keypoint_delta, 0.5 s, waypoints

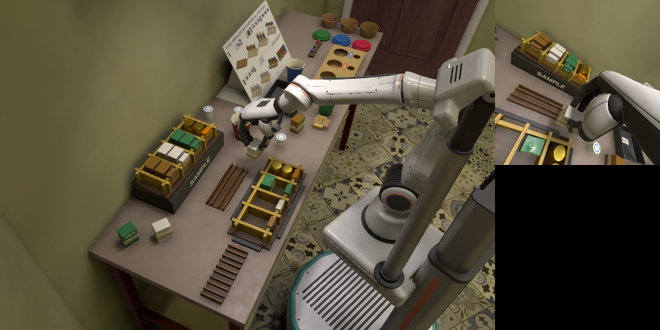R 39 1010 1003, 0 100 2, -84 -1 54, 30, tips 22 40 176, 34 91 178, 9 91 178, -14 57 89, -30 56 80. Base. Camera 1188, 1 75 67, 100 -1 0

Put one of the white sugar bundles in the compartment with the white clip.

R514513361499499504501500488t500500500i500500499m500500500r500500500l501500500 B500500500
